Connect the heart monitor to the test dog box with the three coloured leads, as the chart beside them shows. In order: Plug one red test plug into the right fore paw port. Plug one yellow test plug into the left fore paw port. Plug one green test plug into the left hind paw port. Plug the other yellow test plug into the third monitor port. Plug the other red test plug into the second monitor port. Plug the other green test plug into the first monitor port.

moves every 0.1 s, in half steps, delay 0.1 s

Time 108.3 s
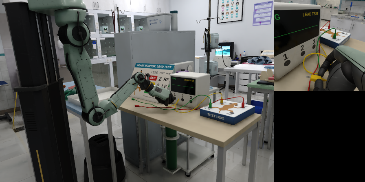C514 R542599552528585544585499448001t522541629i525568631m508554575r487552568e435588490

R561498456498538498500
R561500458498538500500
R559500460500538500500
R554500465500534500500
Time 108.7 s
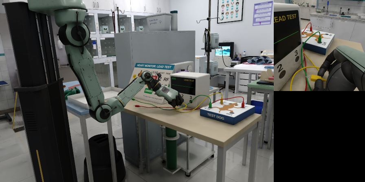C514 R555599541539586534567499425001t522541629i525568631m508554575r487552568e444587496

R542498480498524500500
R528498498498514498500
R513500504
R504500503
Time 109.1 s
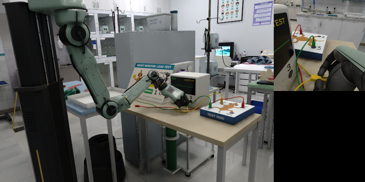C514 R564599538544585527554498416001t522541629i525568631m508554575r487552568e452584501

hold
hold
R505500505
R514500512
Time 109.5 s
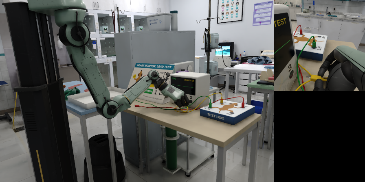C514 R564599538545585527554498416001t522541629i525568631m508554575r487552568e453584501

R523498521500500502500
R530498526
R527500523
R520500517
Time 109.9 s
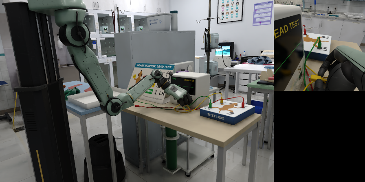C514 R570598543544586527554498416001t522541629i525568631m508554575r487552568e458582505

R516498514
R513498510
R511498509
R509498509
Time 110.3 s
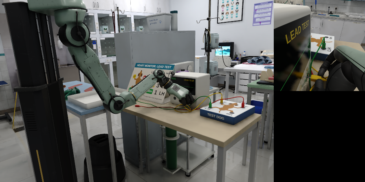C514 R573598545544586526554498416000t522542629i525568631m508554575r487552568e461580507

R510500511
R509500509
R512498511
R512500511
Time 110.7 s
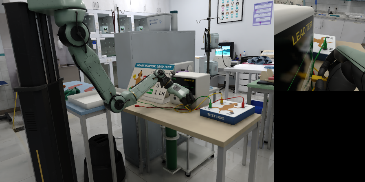C514 R574598546544586526554498416000t520542628i525568631m508554575r487552568e462579508

R514500512
R514500514
R514500514
R514500512
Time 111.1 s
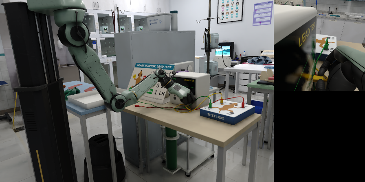C514 R575598547544586527554498416000t519542628i525568631m508554575r487552568e463578509

R512500511
R512500511500498500500
hold
hold
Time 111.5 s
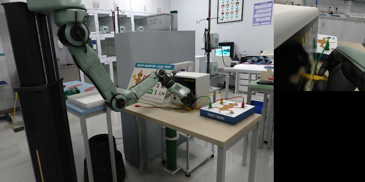C514 R576598548544586526554498416000t518542628i525568631m508554575r487552568e464578509

R507500507t507519491i504481488m500500501
R505500505t505509496i501492494m500499506r500498505
R503500504t504498500i499504498m500497510r500497508
R500500502t504493501i499508499m500499509r500499507
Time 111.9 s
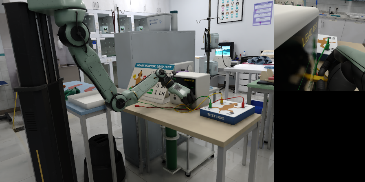C514 R576598548544586527554498416000t518542628i524569631m508553579r487551570e464578509

R500500500t504492502i499509500r500499507
Rt502494501m500502504r500499505
Rt501498500i500502500m500500503
Rt499500500m500500503
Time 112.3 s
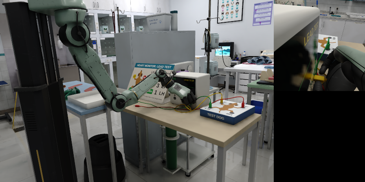C514 R576598548544586527555498416011t523535629i523578631m508553587r487549579e464578509

Rt499501500i500499500
hold
R500498498
R495492495
R489486491500498500500
R480478485500494500500
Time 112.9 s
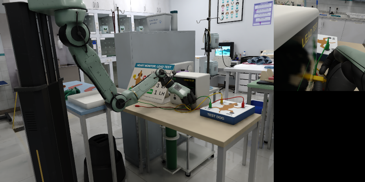C514 R575598547544586527555498416010t522536629i523577631m508553589r487548579e463578509

R471470482500490500500
R466470484500484500500
R463476493500478500500
R462484501500474500500
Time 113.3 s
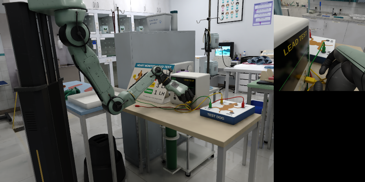C514 R569592544541586530561498421010t522536629i523577631m508553589r487548579e459581505

R461490507500470500500
R461496511500466500500
R459498514500464500500
R460500515500464500500
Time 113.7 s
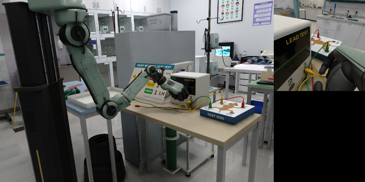C514 R560589546534586538577498437010t522536629i523577631m508553589r487548579e452584499

R460500517502464500500
R460500517502462502500
R460500517500462502500
R460500517500464500500
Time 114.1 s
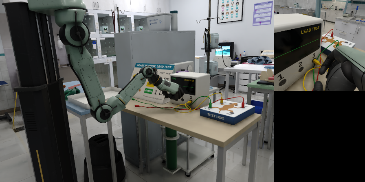C514 R550589550522586546592498461010t522536629i523577631m508553589r487548579e445587494

R460498517502464500500
R460498517502462502500
R460500517500462502500
R460500517500464500500
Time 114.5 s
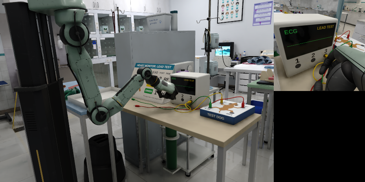C514 R541589554508586551599498488010t522536629i523577631m508553589r487548579e441588491

R460500519502464500500
R460500519502464502500
R460500519500462502500
R460498519500462502500
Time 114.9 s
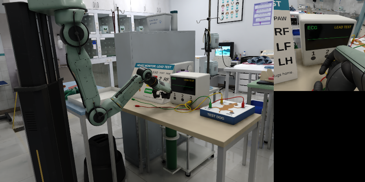C514 R531589559494586551599498516010t522536629i523577631m508553589r487548579e440588489

R460498519500464502500
R460500519500464500500
R460500519502462500500
R460500519502462502500
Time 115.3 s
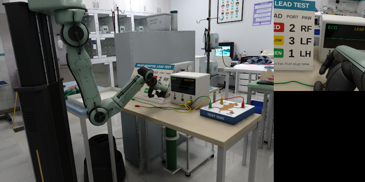C514 R520589563478586546589498546010t522536629i523577631m508553589r487548579e441588490

R460500519500464502500
R460508521500464502500
R460516521500464502500
R462526521500466502500
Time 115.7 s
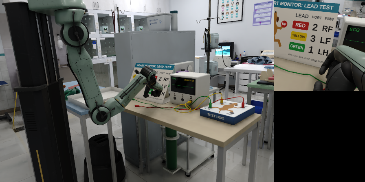C514 R512590567467586540575498566010t522536629i523577631m508553589r487548579e444587491

R466532519500470500500
R476532513500478500500
R483528508500486502500
R492518503
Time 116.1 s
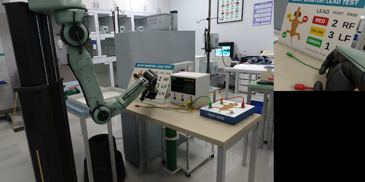C514 R504596571459586531558498582010t522536629i523577631m508553589r487548579e444587492

hold
R500500500500500500500
hold
hold
R494504503
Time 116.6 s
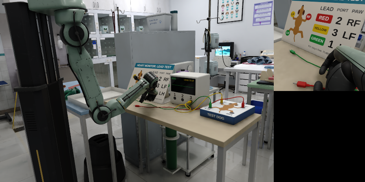C514 R503598571458585530556498583010t522536629i523577631m508553589r487548579e444587492

R485510508
R470518514500498500500
R458526520500496500500
R462530519500496500500
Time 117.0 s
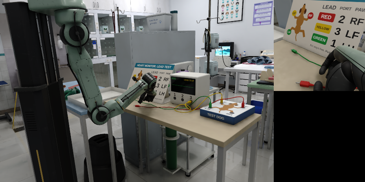C514 R498601574457586529555499584010t522536629i523577631m508553589r487548579e440588490

R472530514
R485528506
R494524501t500501500i500498500
R498516500t500504500i501495500
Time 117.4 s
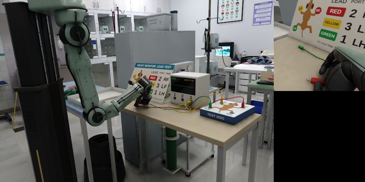C514 R493607576457586529553499584010t522536629i523577631m508553589r487548579e436588489

R500508500
Ri501495500
Rt500502500i500495500
R500500500i500495500
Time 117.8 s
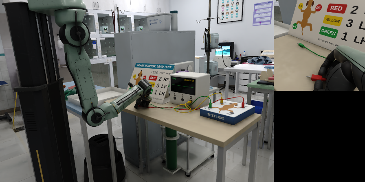C514 R493609576457585529554499584004t522539629i524572631m508553589r487548579e435589488

Rt500502500i500495500
Rt501502498i501496498
Rt501510494i502490493m500500497r500501497
Rt502518490i504484489m500500496r500500496
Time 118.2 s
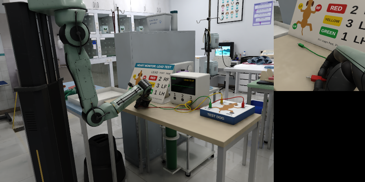C514 R493609576457585529554499584002t522540629i524568631m508553589r487548579e435589488

Rt502521489i504481488
Rm500500496r500500497
Rm500500496r500500497
Ri504480488r500500497
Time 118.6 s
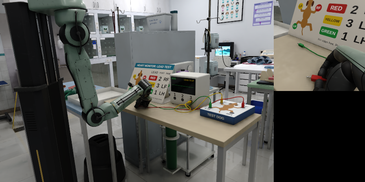C514 R493609576457585529554499584000t523541628i525568631m508553585r487548575e435589488

R500492500m500500496r500501497
R502482500500502500500r500501497
R506470497500508500500m500500496r500501497
R507462495500512500500
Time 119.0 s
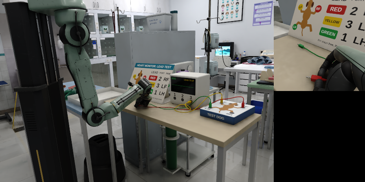C514 R493608576457585529554499584000t523541629i525568631m508553580r487550571e436588489

R513466490500518500500m500501497r500501497
R520474487500524500500
R528484484500530500500
R532492482500532500500
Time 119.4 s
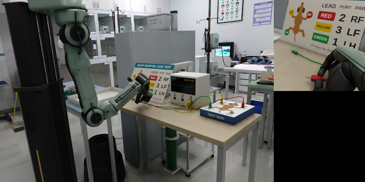C514 R497600574461585535565499576001t523541629i525568631m508554576r487551568e435589488

R532496482500534500500
R534498481500536498500
R536500481500536498500
R536502481500536500500
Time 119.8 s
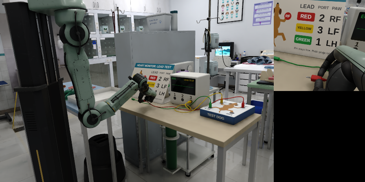C514 R504599571472585544583498556001t523541629i525568631m508554576r487551568e431589485

R536500481500538500500
R534500481500538498500
R534500481500536498500
R534500481500536498500
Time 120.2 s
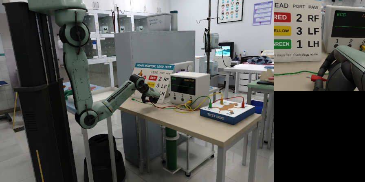C514 R513599567485585550595498531001t523541629i525568631m508554576r487551568e427589484

R534500481498536500500
R536500483498536500500
R536498483500536498500
R534498483500538498500
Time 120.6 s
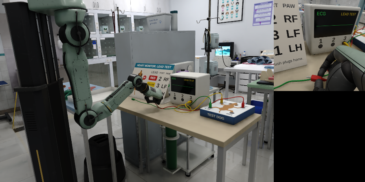C514 R521599562499585552600499504001t523541629i525568631m508554576r487551568e427589484

R534500483500538500500
R536500483500536500500
R536500483498536500500
R534500483498536500500
